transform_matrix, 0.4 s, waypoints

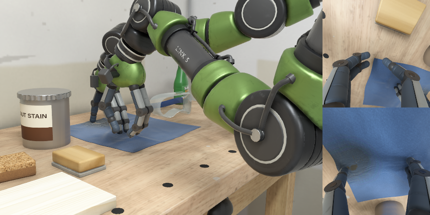R 795 -61 15, 0 0 -100, -99 17 0, 126, tips 0 -75 146, 12 75 147, -12 75 147. L 592 80 63, 0 0 -100, 98 18 0, 28, tips 0 23 145, 12 -22 146, -12 -22 146. Camera 95 594 247, 60 -77 -19, -79 -62 2
right matrix: -0.172 -0.985 -0.004 0.795 -0.985 0.173 -0.003 -0.061 0.004 0.004 -1.000 0.015; gripper: 0.126; thumb: 0.000 -0.075 0.146; index: 0.012 0.075 0.147; middle: -0.012 0.075 0.147
left matrix: -0.176 0.984 -0.001 0.592 0.984 0.176 -0.002 0.080 -0.002 -0.002 -1.000 0.063; gripper: 0.028; thumb: 0.000 0.023 0.145; index: 0.012 -0.022 0.146; middle: -0.012 -0.022 0.146

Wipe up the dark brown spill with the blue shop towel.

right matrix: -0.173 -0.985 -0.015 0.794 -0.985 0.173 -0.003 -0.061 0.005 0.015 -1.000 0.011; thumb: 0.000 -0.076 0.145; index: 0.012 0.073 0.147; middle: -0.012 0.073 0.147
left matrix: -0.175 0.985 -0.002 0.593 0.985 0.175 -0.003 0.080 -0.002 -0.002 -1.000 0.063
